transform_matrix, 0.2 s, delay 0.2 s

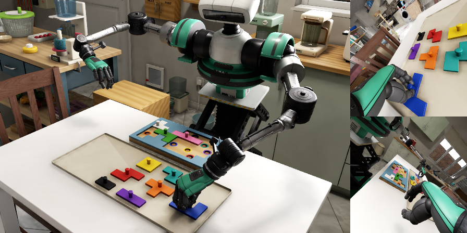R 384 -427 163, 5 27 -96, 18 95 27, 26, tips 15 26 124, 23 67 125, 7 67 125, -9 40 66, -21 39 59. L 696 180 29, 4 -5 -100, -68 73 -6, 6, tips 15 -36 125, 24 -59 126, 6 -56 126, -10 -40 66, -22 -39 59. Base. Camera 1394 571 737, -75 -47 -46, -55 84 3
right matrix: -0.983 0.176 0.048 0.384 0.182 0.945 0.270 -0.427 0.002 0.274 -0.962 0.163; gripper: 0.026; thumb: 0.015 0.026 0.124; index: 0.023 0.067 0.125; middle: 0.007 0.067 0.125; ring: -0.009 0.040 0.066; little: -0.021 0.039 0.059
left matrix: -0.734 -0.678 0.036 0.696 -0.679 0.733 -0.050 0.180 0.008 -0.061 -0.998 0.029; gripper: 0.006; thumb: 0.015 -0.036 0.125; index: 0.024 -0.059 0.126; middle: 0.006 -0.056 0.126; ring: -0.010 -0.040 0.066; little: -0.022 -0.039 0.059
base: 0.000 0.000 0.000

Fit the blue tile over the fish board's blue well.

right matrix: -0.983 0.176 0.048 0.384 0.182 0.945 0.270 -0.427 0.003 0.274 -0.962 0.163
left matrix: -0.734 -0.678 0.036 0.696 -0.679 0.733 -0.050 0.180 0.007 -0.061 -0.998 0.029; gripper: 0.000; thumb: 0.015 -0.039 0.124; index: 0.023 -0.059 0.125; middle: 0.006 -0.054 0.125; ring: -0.010 -0.040 0.063; little: -0.022 -0.039 0.058
